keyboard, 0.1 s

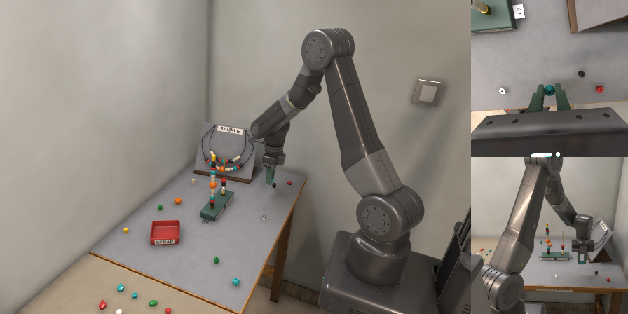R 167 666 1095, 0 100 0, 39 0 92, 20. Base. Camera 748, 3 47 88, 100 -5 0

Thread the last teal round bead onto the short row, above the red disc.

> a16 r16 s4 x4
